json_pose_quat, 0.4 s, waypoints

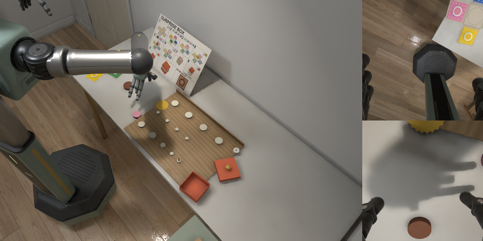R 447 -398 90, 0 0 -100, -100 6 0, 99, tips 0 -61 146, 23 100 131, 0 56 147, -23 102 129. L 448 182 397, 0 0 -100, 0 -100 0, 126, tips 0 76 145, 23 -74 147, 0 -74 147, -23 -74 147. Base. Camera -424 -1010 1252, 53 23 -82, 42 -91 1
{"right": {"position": [0.447, -0.398, 0.090], "rotation": [0.001, -0.686, 0.728, -0.001], "gripper": 0.099, "thumb": [0.000, -0.061, 0.146], "index": [0.023, 0.100, 0.131], "middle": [0.000, 0.056, 0.147], "ring": [-0.023, 0.102, 0.129]}, "left": {"position": [0.448, 0.182, 0.397], "rotation": [0.000, -1.000, 0.000, 0.001], "gripper": 0.126, "thumb": [0.000, 0.076, 0.145], "index": [0.023, -0.074, 0.147], "middle": [0.000, -0.074, 0.147], "ring": [-0.023, -0.074, 0.147]}, "base": [0.000, 0.000, 0.000]}

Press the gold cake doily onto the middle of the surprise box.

{"right": {"position": [0.426, -0.503, 0.068], "rotation": [0.001, -0.555, 0.832, 0.001], "gripper": 0.073, "thumb": [0.000, -0.050, 0.145], "index": [0.023, 0.103, 0.128], "middle": [0.000, 0.039, 0.139]}, "left": {"position": [0.449, 0.182, 0.396]}, "base": [0.001, 0.000, 0.000]}
